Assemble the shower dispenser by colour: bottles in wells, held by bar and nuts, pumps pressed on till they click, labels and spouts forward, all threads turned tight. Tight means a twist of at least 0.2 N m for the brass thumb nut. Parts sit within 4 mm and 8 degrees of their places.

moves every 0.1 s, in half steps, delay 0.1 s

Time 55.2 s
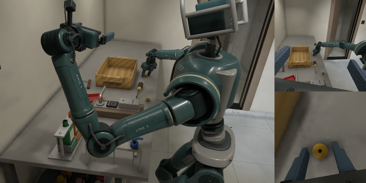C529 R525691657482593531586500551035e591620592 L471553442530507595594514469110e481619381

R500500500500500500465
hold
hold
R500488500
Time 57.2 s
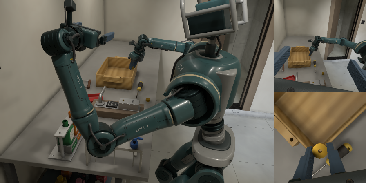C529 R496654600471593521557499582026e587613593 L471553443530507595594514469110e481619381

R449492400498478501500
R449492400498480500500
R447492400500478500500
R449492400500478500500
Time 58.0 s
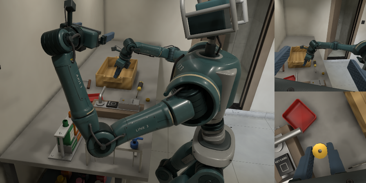C529 R474650556466593510527500596026e557621584 L471553442530507595594514469110e481619381

R449492400500480502500
R449490400500478502500
R449490400500478500500
R450490398500478500500
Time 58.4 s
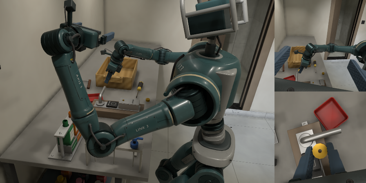C529 R465649537464593505514500599026e545621577 L471553443530507595594514469110e481619381

R452492398500478502500
R451492400500478502500
R449490400500478500500
R451492400500480500500
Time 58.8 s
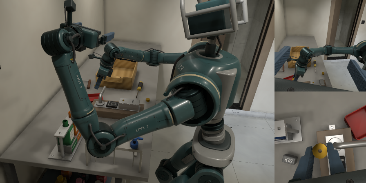C529 R453647512464593499495500600026e527618559 L471553443530508595594514469110e481619381

R453494403500480502500
R462506424500484502500
R479522458500490500500
R493526486
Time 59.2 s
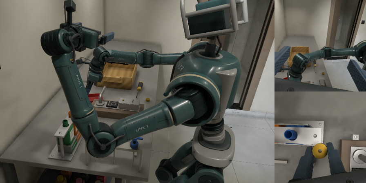C529 R445648496465593495484499599026e520616547 L471553442530507595594514469110e481619381

R499516498
hold
hold
R486506497
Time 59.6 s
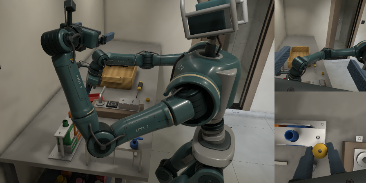C529 R445650496465593494483500599026e520617546 L471553442530507595594514469110e481619381

R473514494
R471518491
R477518493500502502500
R488516497
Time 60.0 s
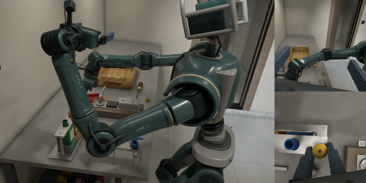C529 R440653494465593494483500599026e518617542 L471553442530507595594514469110e481619381

R496516501
R500510500
hold
hold
R500506500500500500517
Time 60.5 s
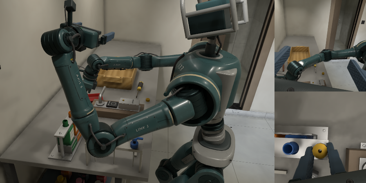C529 R438655494464593494484500599026e518618541 L471553442530507595594514469110e481619381

hold
R500504500
hold
hold
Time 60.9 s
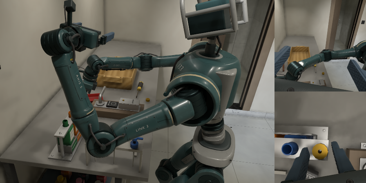C529 R438656494464593494484500599043e518618541 L471553442530507595594514469110e481619381

hold
R500490500
R500472500
R500460500
R500460500
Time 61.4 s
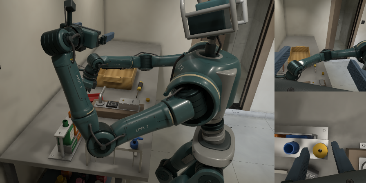C529 R438653494464593494484500599043e518617541 L471553442530507595594514469110e481619381

R500472498
R500486500
hold
hold
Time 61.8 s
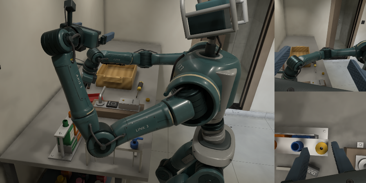C529 R439647494464593494484500599043e517614541 L471553442530507595594514469110e481619381

R500500500
hold
B496500493
B489501480
B480503465
B473504452
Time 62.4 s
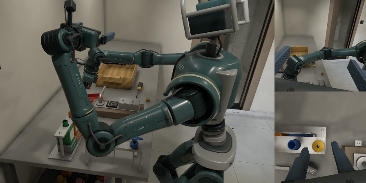C529 R441647497464593495487500599043e521614542 L472554444533507594593514467110e480619383

B467505442
B463506435
B460507428
B459507426
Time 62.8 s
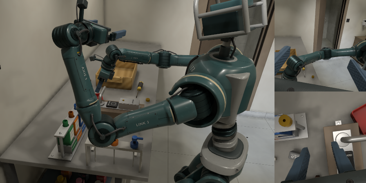C529 R461647513464593501503500600043e547614544 L483553456548507587586514451110e481619394

B460507428
B462507431
B466506438
B470505447
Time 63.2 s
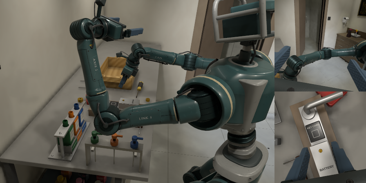C529 R494647529465593510527500596043e589614538 L502553469568507573572514432110e485619411

B477503459
B485502472
B493501486
hold
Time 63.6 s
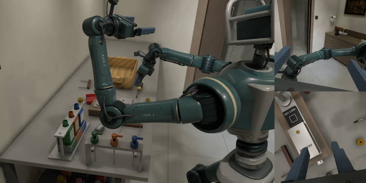C529 R511647534466593514538500593043e602614534 L511553473575508565564514425110e488619416

hold
hold
hold
R510506517500504500504
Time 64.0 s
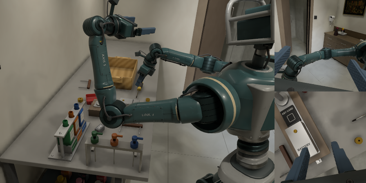C529 R510647534466593514538500593043e602614534 L511553474575507565564514425110e488619416

R521516536500508500500
R532526557500514500500
R541534571500518500500
R546538578500520500500
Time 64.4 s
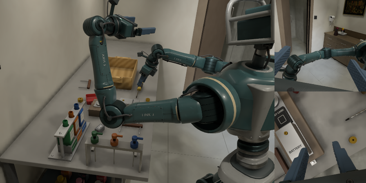C529 R516651543468593517545500589047e608616538 L511553474575507565564514425110e488619416

R546544578498518500500
R538554566498516500500
R531566552500514500500
R522574536
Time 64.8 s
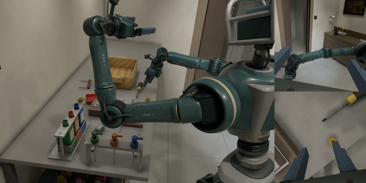C529 R525662559470593520556501583047e616622541 L511553474575507565564514425110e488619416

R513574522500504498500
R506560510
R502544500500502500500
R500522500
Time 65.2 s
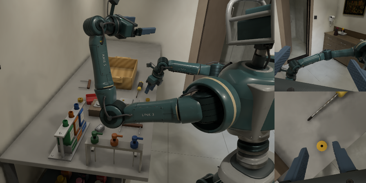C529 R527676563471594521559500581047e617627540 L511553474575507565564514425110e488619416

hold
hold
hold
hold
R500526500502498500500
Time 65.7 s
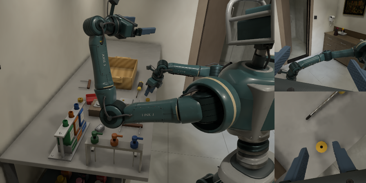C529 R527678563471593521559500581047e617627539 L511553474575507565564514425110e488619416

R498550501
R500560500
R498548500
R500528498
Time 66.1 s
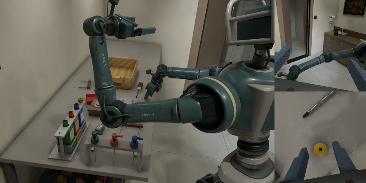C529 R527686563471593521559500581047e617630538 L511553474575507565564514425110e488619416

R500508500
hold
hold
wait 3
R498500500
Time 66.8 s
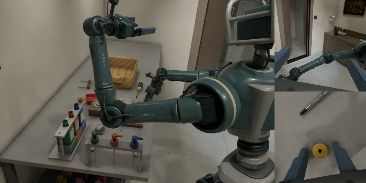C529 R527690563471593521558500581047e616632537 L511553474575507565564514425110e488619416

hold
hold
hold
R500500500500500500460
R500500500500500500460
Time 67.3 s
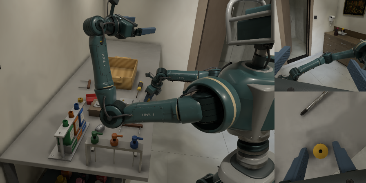C529 R526690563471593521558500581046e616632537 L511553474575507565564514425110e488619416

R500500500500500500460
R500500500500500500467
hold
hold
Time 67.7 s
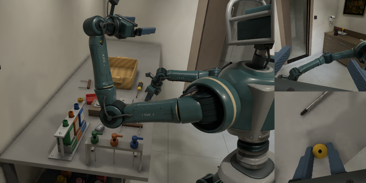C529 R526690563471593521558500581026e616632537 L511553474575507565564514425110e488619416

R500488500
R500466500
R500436498
R500412490
R497400477
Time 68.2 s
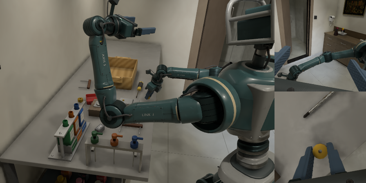C529 R527680563471593522558500581026e617627539 L511553474575507565564514424110e488619416

R496398464
R495406450
R495416433498500500500
R494428421e483486494
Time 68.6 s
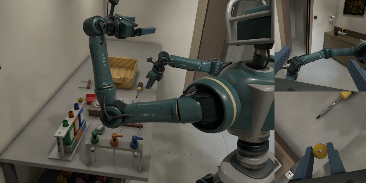C529 R526659554471593522558500581026e616619542 L511553474575507565564514424110e488619416

R493440414e478488491
R495458425
R497472442
R498484465
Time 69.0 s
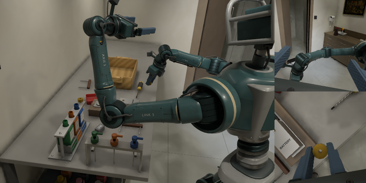C529 R525647537471593521558500581026e612617540 L511553474575507565564514424110e488619416

R497494485
hold
hold
hold
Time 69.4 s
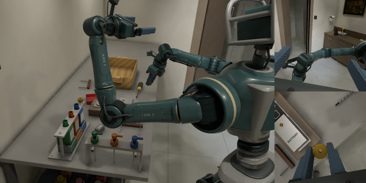C529 R525646534471593521558500581026e611617539 L511553474575507565564514425110e488619416

hold
hold
R502502500
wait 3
B501501503
B503503511
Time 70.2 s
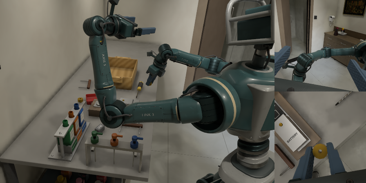C529 R525646534471593521558500581026e610617539 L511553474575507565564514425110e488619416

B506505522
B510508533
B513511544
B515513554
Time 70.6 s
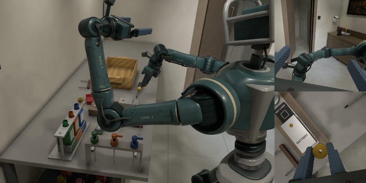C529 R516646529470593519553500585026e601617540 L506553468571508570568514428110e486619409

B517515562
B519517569
B520518574
B521519577
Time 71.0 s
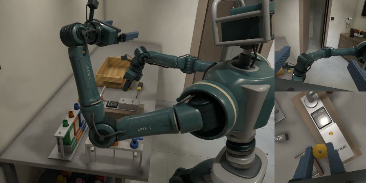C529 R490646511467593513537500593026e572617537 L491553449557508582580514442110e482619388

B522520579
B521520579
B520519576
B519518571
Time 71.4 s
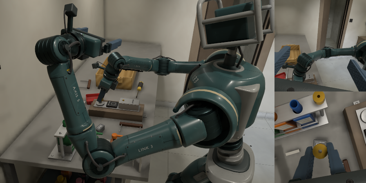C529 R459646476465593504512500599026e528617521 L476554417534507594593514465110e484619353

B519517567
B517515561
B514512551
B511510542
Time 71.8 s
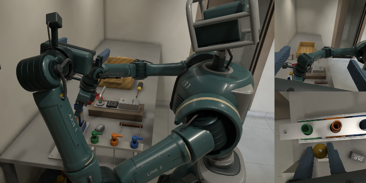C529 R442646446464593497492500600026e502617505 L471554391515507599598514484110e491619331

B509507531
B506505520
B502502509
hold
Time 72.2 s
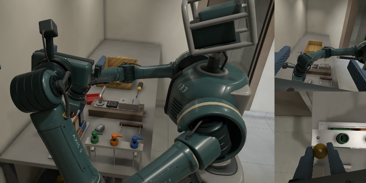C529 R437646433465593495484500599026e495617498 L470554381507507599599514492110e494619324

hold
hold
hold
hold
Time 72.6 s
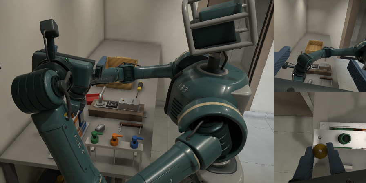C529 R438646433465593494484500599026e494617498 L470553381507507599599514492110e495619324

hold
hold
R488512499
R474526496
R470534495500500502500
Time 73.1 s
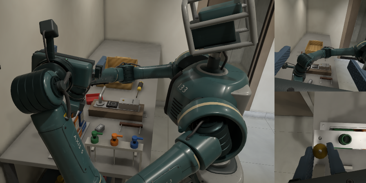C529 R436648433465593494484500599026e494618497 L471553381507507599599514492110e495619324

R476532497
R486526499
R496518499
R500510500
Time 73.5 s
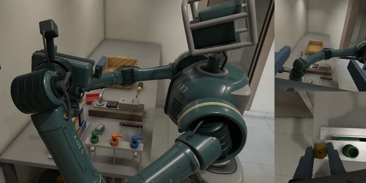C529 R431654432464593494484500599026e494620495 L470553381507507599599514492110e495619324

hold
R500502500
hold
R500502500500500500517
hold
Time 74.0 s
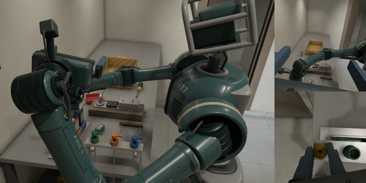C529 R432655432464593494484500599026e495620495 L471553381507507599599514492110e495619324

hold
hold
hold
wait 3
L498506501497498497500
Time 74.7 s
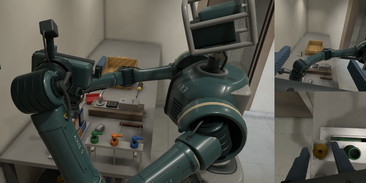C529 R432655432464593494484500599043e495620495 L470553381507507599599514492110e495619324

L494520509488494491500
L488538516478486481500
L481558518467476472500e513492480
L474580516459468464500e518492475
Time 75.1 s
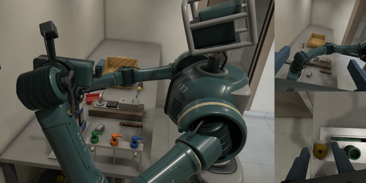C529 R432655432464593494484500599043e495620495 L469559383501519598600503499110e496618322

L469600509453458456500e524488467
L468614495450446451500e529484462
L468624478448436451500
L472626461449430455500
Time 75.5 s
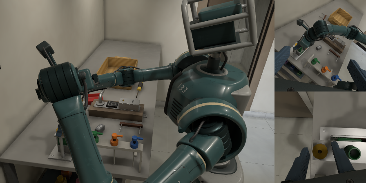C529 R431655432464593494484500599043e495620495 L461585383478560577586475544110e503615313

L478624444450426458500
L487616431455422465500e539478464
L495606423461422475500e548478460
L504590421465426482500e543482467
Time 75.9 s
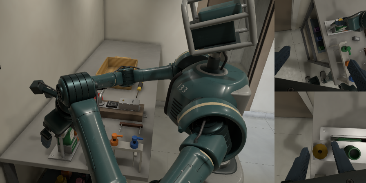C529 R431655432464593494484500599043e495620495 L458611369465587535540480590110e512611304

L509572424470436487500e534484475
L511556435477446493500e529486482
L512542447482458498500e526490484
L513530462486470499500e519492488
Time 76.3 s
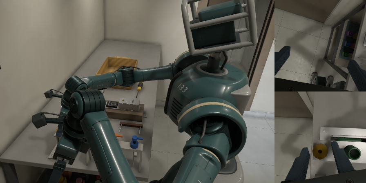C529 R432655432464593494484500599043e495620495 L460624355463593503499497600110e519608300

L507514479492484500500
L502506492498494500500
L500502498
hold
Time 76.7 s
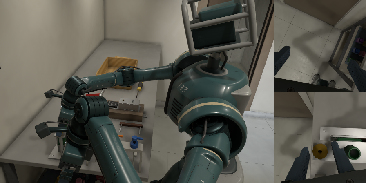C529 R432655432464593494484500599043e495620495 L461626352463593497491500600110e521607299

hold
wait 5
R500480500 L493504521500504498460
R501458504 L483510545499508494460
R502448527501500494500 L475516572500514490460e432504544
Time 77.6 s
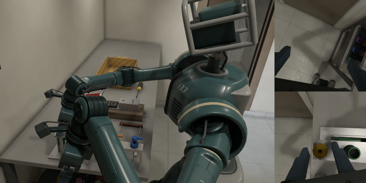C529 R432652432464593494484500599043e494618495 L460626355464593498493500600100e515609302

R506450555502498490500 L469520591501518488460e427490551
R508468580501498486500 L465522599499520487460e425482559
R511490595502496484500 L464522601499520487465e424488571
R512500601502496482500 L465522599499520487500e432486573
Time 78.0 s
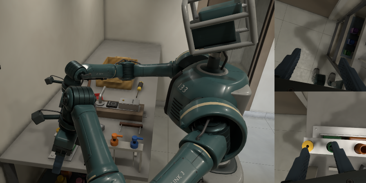C529 R433644445471596495483500598043e496614505 L453631374473596501507500600064e499607315

R513500604504496482500 L466522601499520487500e437480576
R513498604504498482500 L464522601499520487500
R512500601504498482500 L465522597497520487500
R512500601504496482500 L465522597497520487500
